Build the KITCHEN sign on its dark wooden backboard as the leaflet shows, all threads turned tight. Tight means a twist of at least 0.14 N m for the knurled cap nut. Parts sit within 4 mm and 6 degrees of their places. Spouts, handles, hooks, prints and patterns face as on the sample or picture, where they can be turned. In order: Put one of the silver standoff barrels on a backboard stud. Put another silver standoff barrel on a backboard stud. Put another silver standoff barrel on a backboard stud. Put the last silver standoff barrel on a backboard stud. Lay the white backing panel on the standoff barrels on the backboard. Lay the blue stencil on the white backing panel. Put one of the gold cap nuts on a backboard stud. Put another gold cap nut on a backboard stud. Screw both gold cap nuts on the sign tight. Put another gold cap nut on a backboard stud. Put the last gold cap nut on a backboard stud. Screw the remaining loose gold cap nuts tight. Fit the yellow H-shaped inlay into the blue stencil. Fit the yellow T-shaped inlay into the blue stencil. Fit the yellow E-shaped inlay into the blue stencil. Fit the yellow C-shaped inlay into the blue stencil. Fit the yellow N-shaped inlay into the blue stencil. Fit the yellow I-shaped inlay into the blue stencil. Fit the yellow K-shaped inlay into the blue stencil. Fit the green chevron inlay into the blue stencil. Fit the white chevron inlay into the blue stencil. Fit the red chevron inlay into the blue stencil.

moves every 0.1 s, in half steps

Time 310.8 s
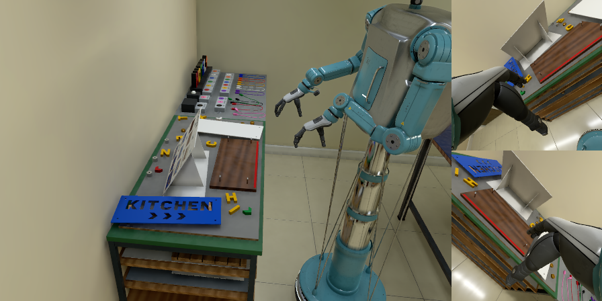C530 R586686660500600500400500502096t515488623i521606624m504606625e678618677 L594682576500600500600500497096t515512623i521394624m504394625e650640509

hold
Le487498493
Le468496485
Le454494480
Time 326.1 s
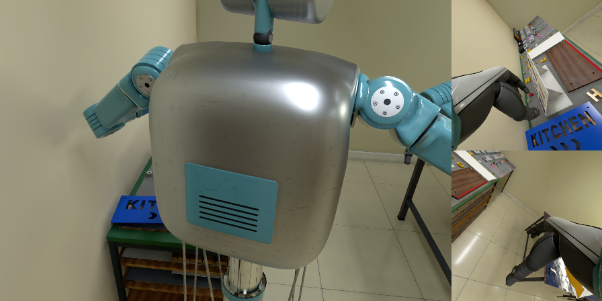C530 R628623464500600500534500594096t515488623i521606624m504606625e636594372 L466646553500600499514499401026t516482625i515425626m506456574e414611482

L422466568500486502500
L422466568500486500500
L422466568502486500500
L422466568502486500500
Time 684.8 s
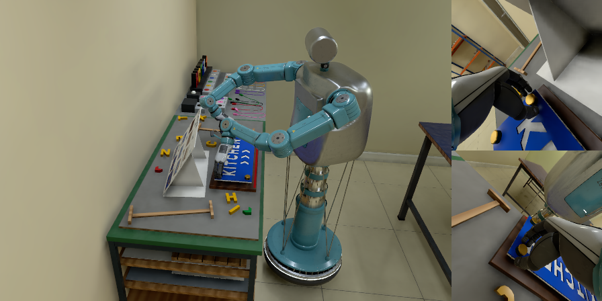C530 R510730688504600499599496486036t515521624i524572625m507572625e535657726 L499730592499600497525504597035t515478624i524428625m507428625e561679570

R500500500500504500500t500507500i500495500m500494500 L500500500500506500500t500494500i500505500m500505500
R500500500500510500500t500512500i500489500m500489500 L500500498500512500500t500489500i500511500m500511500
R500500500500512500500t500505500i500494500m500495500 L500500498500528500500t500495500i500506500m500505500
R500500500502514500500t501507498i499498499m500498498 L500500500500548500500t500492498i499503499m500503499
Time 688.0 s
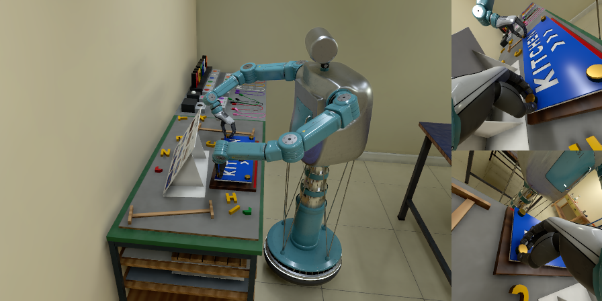C530 R510730688503600499584497446018t514532624i524565625m505564625e540657736 L499730591499600504519504402018t516469624i523436625m506436624e566668544

hold
hold
R500500498500516500500t509528488m500487494
R500498498500530500500
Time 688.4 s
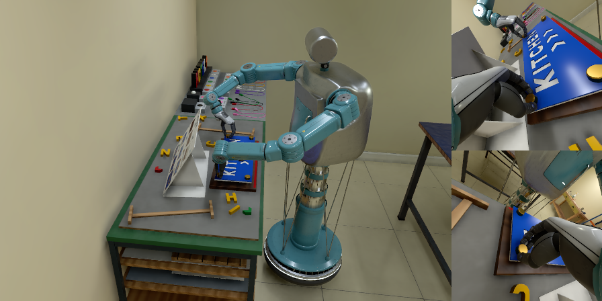C530 R510730688503600498580497440018t515531624i524565625m505564624e540657737 L499731591499600504519504402018t516470624i523436625m506436624e566668544

R500498498500532500500
R500498498500526500500t508527489i497485494m501488495
R500500498498516500500
hold
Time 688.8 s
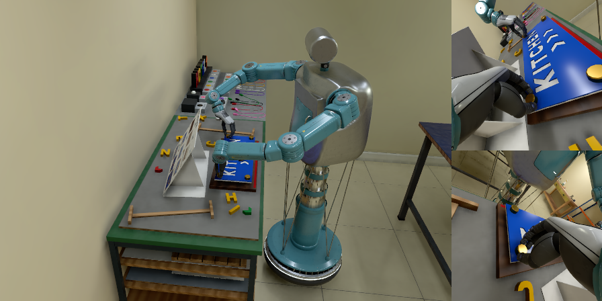C530 R510730688502600497570496429018t514531624i524565625m507564624e543657741 L499731591499600504519504402018t516470624i523436625m506436624e566668544

R500500500
R500500500500502500500t508529488
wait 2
R500500500500514500500
R500500500500526500500
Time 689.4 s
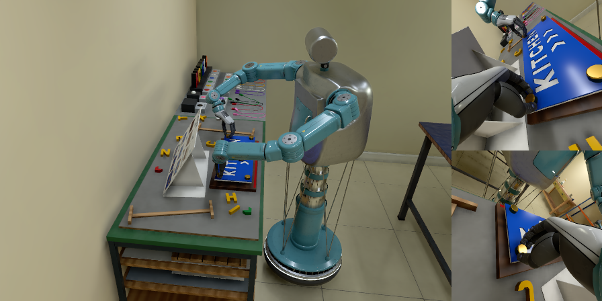C530 R510730688502600497569496428018t514531624i524565625m507564625e544657742 L499731591499600504519504402018t516470624i523436625m506436624e566668544

R500500500500528500500
R500502498500524500500
R500504500500516500500t510524491i497488496m499489496
Rt509521493i498488497m499490497
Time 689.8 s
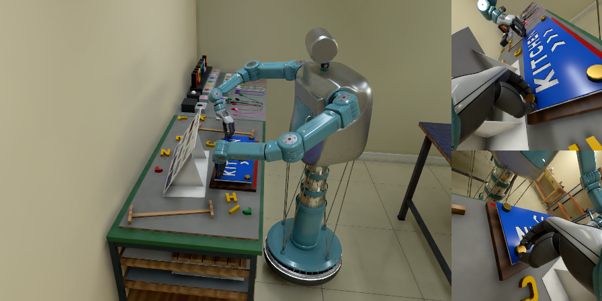C530 R510729688502600497555497416015t514533623i524563624m507563624e546657746 L499731591499600504519504402018t515470624i523436625m506436624e566668544

Rt509516495i498491498m499492498
Rt508511497i499494499m499495499
Rt506506498i499497499m499498499
R500500500500500500500t505505499i499498500m500499500
hold
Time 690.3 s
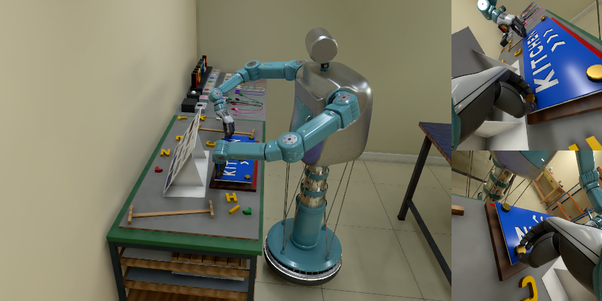C530 R510729688502600497554496416016t515532624i524563625m507563625e547657746 L499731591499600504519504402018t515470624i523436625m506436624e566668544

hold
hold
R500500500
hold
Rt503506499i500497499m499498499
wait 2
R500506500500496500500t501503500i500498500m500499500 L502498502500496500500t501484495i499507498m500507498
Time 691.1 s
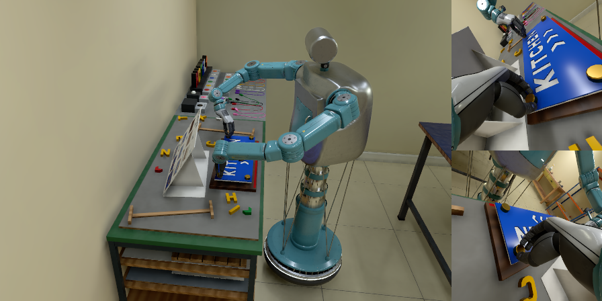C530 R510729688502600497554496416015t516533624i524563625m506562625e546657746 L499731591499600504519504402019t515470624i523436625m506436624e566668544

R502510500500490500500t500499500i499500500m501501500 L502498502500488498500t499500500i500501500m500501500
R502510500502488500500i499501500m501502500 L502498502500470498500t500501500i500499500m500499500
R502510502502488498500t500498500i499502500m500503501 L500500502498452500500t501501500i500498500m500499500
R500508502500490498500t500498500i500503500m500503500 L500500500498438500500t501501500i500497500m500498500
